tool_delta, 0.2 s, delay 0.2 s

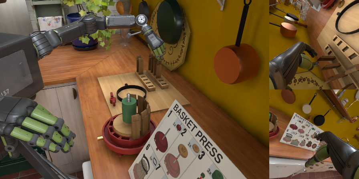R -176 279 270, 33 94 1, 94 -33 2, 96, tips 15 -12 123, 21 106 124, 4 106 125, -13 107 122, -28 104 102. L 134 431 1079, 41 91 9, -29 4 96, 21, tips 15 -29 125, 24 -65 126, 6 -65 126, -10 -40 66, -21 -39 60. Base. Camera 1502, 0 51 86, 100 1 0

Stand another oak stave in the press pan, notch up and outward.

R500500500500500500500 L502498502t500500500m500500500r500500499l500500500 B500500500
